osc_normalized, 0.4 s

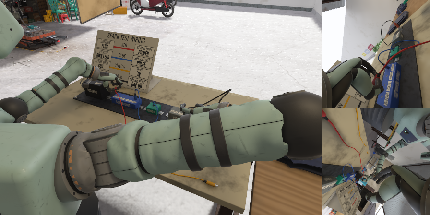R 409 -426 181, 92 31 -26, -32 95 0, 36, tips 12 15 104, 18 64 105, 3 64 105. L 657 -102 96, 18 -27 -95, -32 89 -32, 1, tips 14 -28 89, 16 -47 91, 6 -38 53. Base. Camera -166 -334 572, 82 2 -57, 3 -100 1

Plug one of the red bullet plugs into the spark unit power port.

[0.000, 0.000, 0.000, 0.000, 0.000, 0.000, 0.10, 0.000, 0.000, 0.000, 0.000, 0.000, 0.000, 0.000, 0.000, 0.000, 0.036, -0.061, 0.034, -0.231, 0.264, 0.266, 1.00, 0.000, 0.000, 0.000, 0.000, 0.000, 0.000, 0.000, 0.000, 0.000, 0.000, 0.000, 0.000]
